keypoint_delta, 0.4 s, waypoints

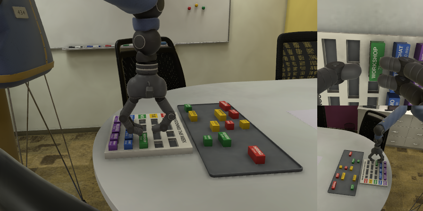R -43 305 728, -4 100 0, -100 -4 -7, 25, tips 0 -25 158, 15 23 160, -15 23 160. Base. Camera 359, -1 29 96, 100 3 0

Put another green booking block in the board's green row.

R661495508513499499503502506t500499500i500502500m500501500 B500500500
